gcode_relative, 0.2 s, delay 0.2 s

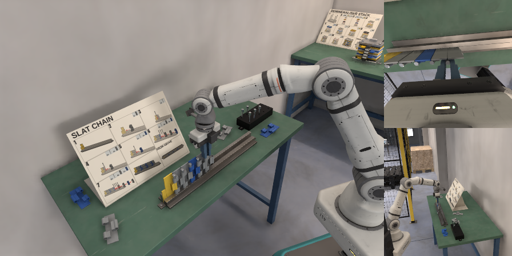R 537 -302 125, 0 1 -100, -90 -44 0, 11. Base. Camera 766 409 782, -20 -79 -58, -96 29 -6

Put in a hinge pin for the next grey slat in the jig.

G91 G1 X0.0 Y0.0 Z-4.0 A0.0 B0.0 C0.0 S0.0
